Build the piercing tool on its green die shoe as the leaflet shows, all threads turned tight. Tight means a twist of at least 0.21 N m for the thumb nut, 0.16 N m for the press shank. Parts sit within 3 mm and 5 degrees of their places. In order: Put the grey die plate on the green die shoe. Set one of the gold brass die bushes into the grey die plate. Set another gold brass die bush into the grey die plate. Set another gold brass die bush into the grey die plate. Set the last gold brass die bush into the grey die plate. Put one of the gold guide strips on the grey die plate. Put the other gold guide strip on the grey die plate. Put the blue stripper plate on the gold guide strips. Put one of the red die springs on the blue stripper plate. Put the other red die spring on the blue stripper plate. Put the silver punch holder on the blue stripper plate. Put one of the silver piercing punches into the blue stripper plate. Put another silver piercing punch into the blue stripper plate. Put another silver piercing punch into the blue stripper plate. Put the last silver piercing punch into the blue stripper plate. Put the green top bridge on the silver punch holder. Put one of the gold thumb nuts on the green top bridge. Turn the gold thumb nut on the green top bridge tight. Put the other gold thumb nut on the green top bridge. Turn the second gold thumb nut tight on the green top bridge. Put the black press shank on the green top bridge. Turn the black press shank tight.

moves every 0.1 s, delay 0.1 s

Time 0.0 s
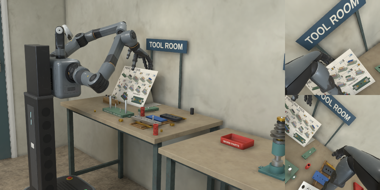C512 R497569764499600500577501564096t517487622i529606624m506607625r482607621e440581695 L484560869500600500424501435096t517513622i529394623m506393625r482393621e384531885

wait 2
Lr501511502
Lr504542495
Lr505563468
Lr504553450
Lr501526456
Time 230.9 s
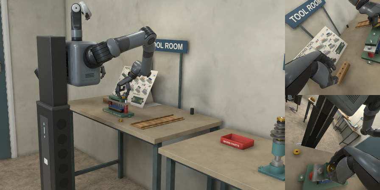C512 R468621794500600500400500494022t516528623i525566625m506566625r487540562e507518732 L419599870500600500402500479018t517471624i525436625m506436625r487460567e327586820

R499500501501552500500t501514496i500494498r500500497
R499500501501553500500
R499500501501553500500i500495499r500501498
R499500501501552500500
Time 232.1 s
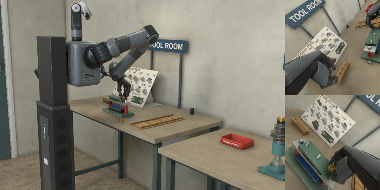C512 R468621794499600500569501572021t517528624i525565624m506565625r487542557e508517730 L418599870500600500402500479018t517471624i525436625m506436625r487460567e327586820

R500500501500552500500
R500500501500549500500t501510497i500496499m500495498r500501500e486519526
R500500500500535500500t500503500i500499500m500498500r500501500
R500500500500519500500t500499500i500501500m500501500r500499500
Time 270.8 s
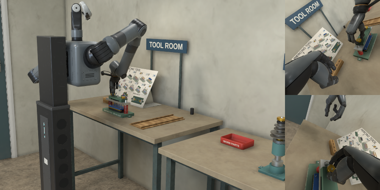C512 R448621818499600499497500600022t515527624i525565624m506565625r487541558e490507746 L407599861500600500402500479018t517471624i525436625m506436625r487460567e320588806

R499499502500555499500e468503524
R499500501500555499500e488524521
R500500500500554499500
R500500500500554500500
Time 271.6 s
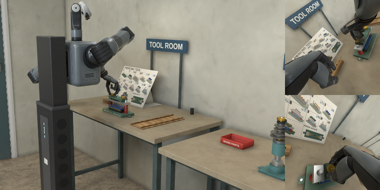C512 R448620818500600500600500499021t517528624i525566624m506565625r487542557e473520763 L406599861500600500402500479018t517471624i525436625m506436625r487460567e320588806

Rt500499500i500502500m500502500r500499500
R499500499500501500500t500498500i500502500m500503500
Rt500498500i500502500m500503500
Rt500492500i501508500m500508500r500499503
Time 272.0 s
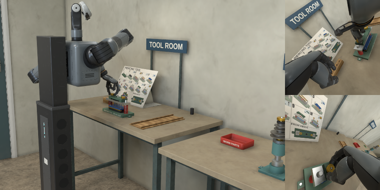C512 R448620817500600500599500485026t517525624i526569624m506567625r487541557e472522764 L407599861500600500402500479018t517471624i525436625m506436625r487460567e320588806

Ri501509500r500499505
Rt500495500i501506500r500500507
Ri500501500r500499506
R500499500500496500500i500498500r500500505
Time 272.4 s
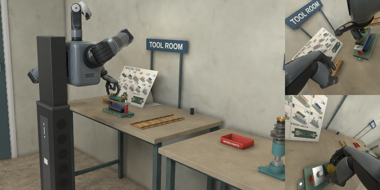C512 R448620817500600500599500485041t516519624i526577624m506575625r487541562e472522764 L407599861500600500402500479018t517471624i525436625m506436625r487460567e320588806

R501500500500484499500e502490496
R501500501500470499500
R500500500500458500500
R500499500500450500500e518477483
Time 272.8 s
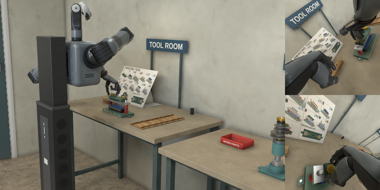C512 R448621818501600500600499509041t516518624i526575624m506575625r487540566e473519762 L407599861500600500402500479018t517471624i525436625m506436625r487460567e320589807

R500500500500447500500
R499500500500446500500e525483478
R499500500500446500500
R500500500500447501500e530496475
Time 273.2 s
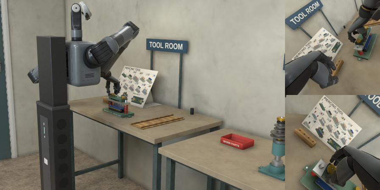C512 R448621818501600500564500577040t516518624i526575624m506575625r487541567e482510754 L407599861500600500402500479018t517471624i525436625m506436625r487460567e320588806

R501500499500447501500
R501500499500447500500
R501500500500446500500
R502501500500446501500
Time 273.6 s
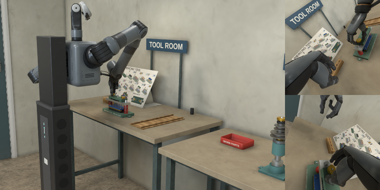C512 R447620818501600500489500599040t516518624i526575624m506575625r487541567e494511744 L407599861500600500402500479018t517471624i525436625m506436625r487460567e320588806

R502501500500447501500
R502500501499447500500e501517508
R501500501499447500500
R502500501499447500500
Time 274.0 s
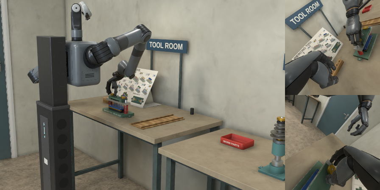C512 R447621818501600500420500560040t516518624i526575624m506575625r487541567e498517743 L407599861500600500402500479018t517471624i525436625m506436625r487460567e320588806

R501500501500447500500e479520528
R500500501499446500500t500505499i500497500m500496499
R499499501499446500500t500506499i500496500m500494499e472530529
R499499501499452500500t500506500i500496500m500495500
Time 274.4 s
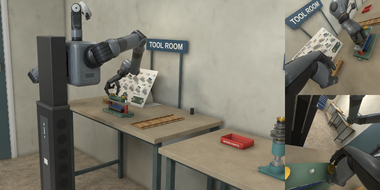C512 R448621817501600500401501484039t516519624i526575624m506574625r487541567e490525754 L407599861500600500402500479018t517471624i525436625m506436625r487460567e320588806

R500500501499467500500i500496500m500496500
R499500501500482500500t500503500i500496500m500496500
R499499500500493500500t500504500i500496500m500495500
R500499500t500505500i500496500m500496500
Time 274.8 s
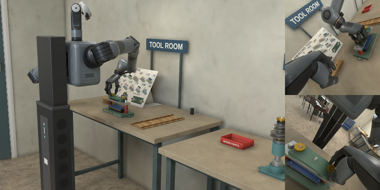C512 R448621818500600500423500436028t517525624i526569624m506568624r487541567e481533761 L407599861500600500402500479018t517471624i525436625m506436625r487460567e320588806

Rt501500500i500496500m500496500
Rt500499500i500496500m500501500
R500500500500503500500t500504499i500499500m500499500
R500500500500514500500t500511498i500499499m500497499r500500499
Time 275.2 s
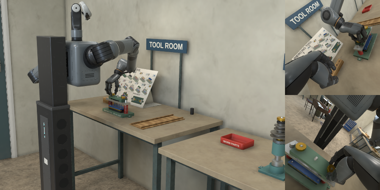C512 R448621818500600500424500435025t517525624i525566625m506566625r487541567e481534762 L407599861500600500402500479018t517471624i525436625m506436625r487460567e320588806

R501500501500527500500t501514497i500497499m500495498r500500497
R500499500500540500500t501510498i500497499m500496499e527483479
R500499500501550500500i500495499m500495498r500500497
R499499500501554501500t502510498r500500497
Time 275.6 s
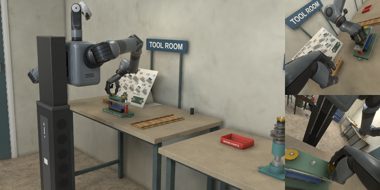C512 R448621818500600499405500468022t516528624i525567625m506565625r487541564e488530756 L407599861500600500402500479018t517471624i525436625m506436625r487460567e320588806

R499499500501554501500t502511497i500494499m500494498
R499499500501554501500t502513497r500500497
R499499501501554500500t502514496i500494498r500500497
R499499501500553500500
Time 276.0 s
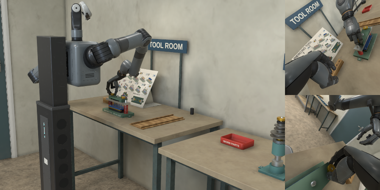C512 R448621818500600500412500548022t516527624i525566625m506565625r487541561e499521744 L407599861500600500402500479018t517471624i525436625m506436625r487460567e320588806

R498499501501553500500r500501497
R498499502501554500500
R498499502500554500500
R498499502500554500500r500501499
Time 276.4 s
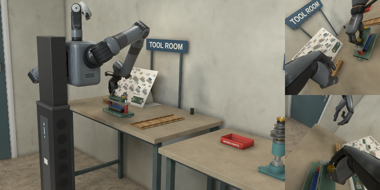C512 R448621818499600499475500597022t515527624i525565624m506565625r487541557e494510744 L407599861500600500402500479018t517471624i525436625m506436625r487460567e320588807

R499499501501554499500
R499499501501553499500
R500499501500553499500e488522520
R500499501500554500500
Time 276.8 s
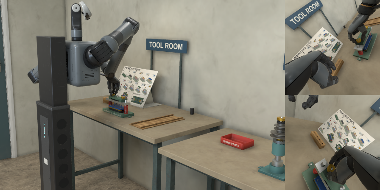C512 R448621818499600500553500585021t515528623i525566624m506565625r486542557e480505753 L407599861500600500402500479018t517471624i525436625m506436625r487460567e320588807

R501499500499554500500
R500500500499554499500
R499500499500549499500t502509498i500496499m500496498
R499499499500534500500t500502500i500499500m500499500
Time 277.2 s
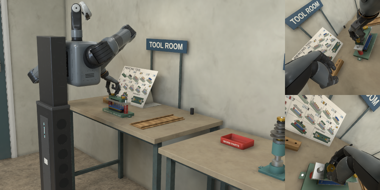C512 R448621818500600500598500519021t516528623i525566624m506565625r486542557e475518761 L407599861500600500402500479018t517471624i525436625m506436625r487460567e320588806

R500499499500518500500t500499500i500501500m500501500
R500499499500507500500t499498500i500501500m500501500
Rt500498500i500502500m500502500
Rt500498500i500502500m500503500
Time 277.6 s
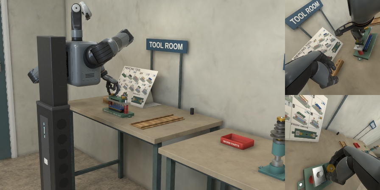C512 R448621818500600500599500485025t516526624i525568624m506566625r486542557e472523764 L407599861500600500402500479018t517471624i525436625m506436625r487460567e320588807

Rt500494500i501507500m500508500r500499502
Rt500493500i501507500m500508500r500499505
Ri500505500r500500506
Rt501498500i500501500r500499506
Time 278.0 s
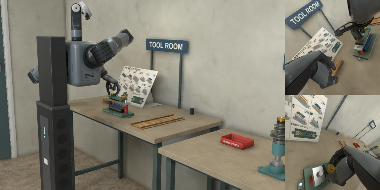C512 R448621817500600500599500485036t516521624i526574624m506573625r487541559e472523764 L407599861500600500402500479018t517471624i525436625m506436625r487460567e320588806

R500500500500499500500r500499505
R500500500500488500500r500499504
R501500500500474500500e507486493
R501499500500461500500
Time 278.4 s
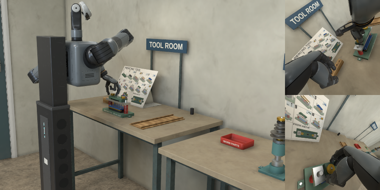C512 R448621818500600500600500492040t517519624i526575624m506575625r487540565e473522763 L407599861500600500402500479018t517471624i525436625m506436625r487460567e320588806

R500499500500452500500e516478485
R499500500500449500500
R499500500500448500500e523483479
R500500500500447500500
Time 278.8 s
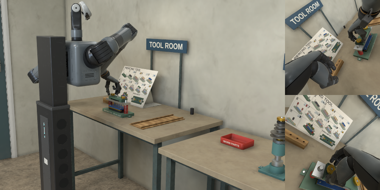C512 R448621818500600500583500556040t517519624i526575624m506575625r487541566e479513757 L407599861500600500402500479018t517471624i525436625m506436625r487460567e320588806

R500500500500447500500e529493475
R500500499500448501500
R500500499500448501500e528504477
R501500500500447500500
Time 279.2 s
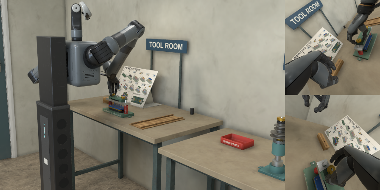C512 R447621818501600499518500598040t517519624i526575624m506575625r487541566e491510747 L407599861500600500402500479018t517471624i525436625m506436625r487460567e320589806

R502500500500447500500
R502500501500448501500
R502501501500448501500
R501501500500448500500
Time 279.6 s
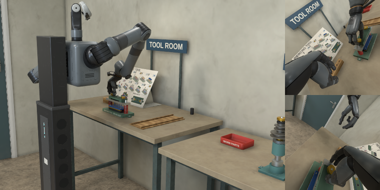C512 R447621818501600500442500581040t517519624i526575624m506575625r487541566e498514742 L407599861500600500402500479018t517471624i525436625m506436625r487460567e320588806

R501500501499448500500
R501499502499448500500
R500499502499447500500t500503500i500498500m500497500
R500500501499447500500t500505500i500496500m500494500e478531526
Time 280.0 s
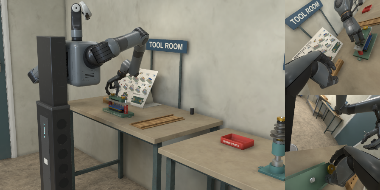C512 R448621818501600500401501516040t517519624i526575624m506575625r487541566e494521749 L407599861500600500402500479018t517471624i525436625m506436625r487460567e320588806

R500500501499450500500t500505500i500496500
R500500501499463500500t500505500i500496500m500494500
R499499501500478500500t500504500i500496500m500494500
R499499500500490500500t500504500i500496500m500494500
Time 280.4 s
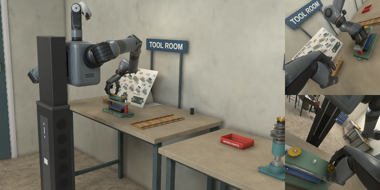C512 R448621818500600500415500448030t517524624i526571624m506569625r487541566e484532759 L407599861500600500402500479018t517471624i525436625m506436625r487460567e320588806

Rt500504500i500496500m500494500
Rt500500499i500496500m500499499
Ri500496500m500500499
R500500501500501500500t500504499i500499500m500497499
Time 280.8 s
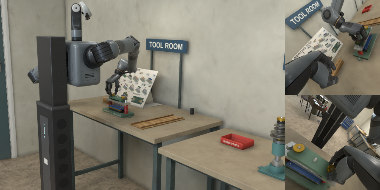C512 R448621818500600500420500440024t517525624i525566625m506565625r487541566e482533761 L407599861500600500402500479018t517471624i525436625m506436625r487460567e320588806

R500500501500510500500t500510498i500498499m500494498r500500499
R500500500500523500500t501512498i500497499m500493498r500500497
R500500500501537500500i500496499
R500500500501547500500r500500497
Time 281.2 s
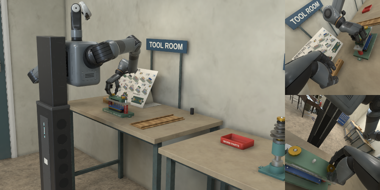C512 R448621818500600499411500455022t516527623i525566625m506564625r487541565e485531759 L407599861500600500402500479018t517471624i525436625m506436625r487460567e320588806

R500499499501552501500i500495499r500500497e528479472
R499499499500553501500t502512497m500494498
R499500500500553501500t502513497i499494498m500493498r500500497
R499500500501553501500t502514497r500500497
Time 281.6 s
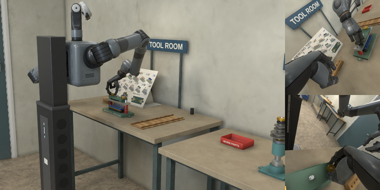C512 R448621818500600499404500528021t516527623i525566625m506564625r487541562e497522747 L407599861500600500402500479018t517471624i525436625m506436625r487460567e320588806

R498499500501553500500
R498499500500553500500r500501497
R498499501500553500500
R498499501501552500500
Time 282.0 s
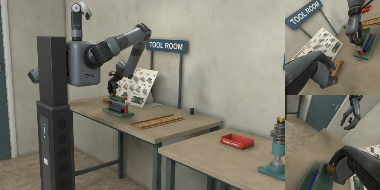C512 R448621818500600499454500589021t516527624i525566624m506563625r487541558e497513742 L407599860500600500402500479018t517471624i525436625m506436625r487460567e320588807

R498499501501552500500r500501499e467484520
R498500501500553500500
R498500501500553500500
R499500501500553499500e483517522
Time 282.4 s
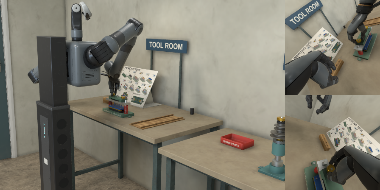C512 R448621818499600500531501595021t515527624i525565624m506563625r486542557e484506750 L407599860500600500402500479018t517471624i525436625m506436625r487460567e320589807

R499500500500553499500t504514496e494531520
R500500500500553500500
R500500500499553500500
R499500500499552500500t502511497i500495499m500495498e479523518
